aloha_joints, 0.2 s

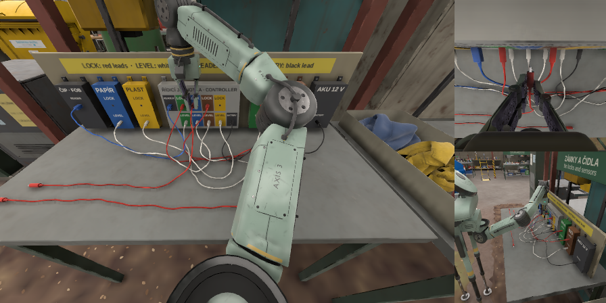R joints 27 116 -71 72 108 -113 52, 756 126 174, 6 -1 -100, 1 -100 1, 12. Torso joints 522. Base. Head 0 42. Camera 240 0 408, 74 0 -67, 0 -100 0
[0.469, 2.027, -1.244, 1.251, 1.887, -1.966, 0.911, 0.10, 0.522, 0.000, 0.000, 0.000, 0.001, 0.732]

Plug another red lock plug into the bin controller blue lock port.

[0.455, 2.004, -1.283, 1.244, 1.863, -1.923, 0.866, 0.00, 0.522, 0.000, 0.000, 0.000, 0.002, 0.732]
